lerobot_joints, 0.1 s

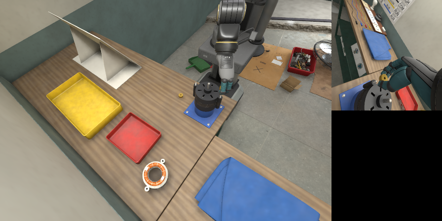R joints -6 26 23 66 -8 53 -4, 567 228 986, 0 0 -100, 87 50 0, 13, tips 13 25 104, 20 51 105, 6 51 105. Torso joints 402. Base. Camera 935 330 1420, -37 -40 -84, -62 78 -10
{"j1.pos": -6.1, "j2.pos": 26.4, "j3.pos": 22.8, "j4.pos": 65.9, "j5.pos": -7.6, "j6.pos": 52.6, "j7.pos": -3.8, "grip.pos": 17, "thumb_x.pos": 12.9, "thumb_y.pos": 24.6, "thumb_z.pos": 104.4, "index_x.pos": 20.4, "index_y.pos": 50.6, "index_z.pos": 105.3, "middle_x.pos": 6.0, "middle_y.pos": 50.8, "middle_z.pos": 105.4, "t1.pos": 401.7, "forward.pos": 0.0, "left.pos": 0.0, "turn_left.pos": 0.0}

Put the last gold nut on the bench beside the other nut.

{"j1.pos": -5.3, "j2.pos": 26.2, "j3.pos": 22.7, "j4.pos": 63.0, "j5.pos": -7.0, "j6.pos": 55.6, "j7.pos": -4.6, "grip.pos": 0, "thumb_x.pos": 13.9, "thumb_y.pos": 39.7, "thumb_z.pos": 99.4, "index_x.pos": 19.1, "index_y.pos": 44.5, "index_z.pos": 103.2, "middle_x.pos": 5.4, "middle_y.pos": 42.8, "middle_z.pos": 102.1, "t1.pos": 401.7, "forward.pos": -0.1, "left.pos": 0.0, "turn_left.pos": 0.0}
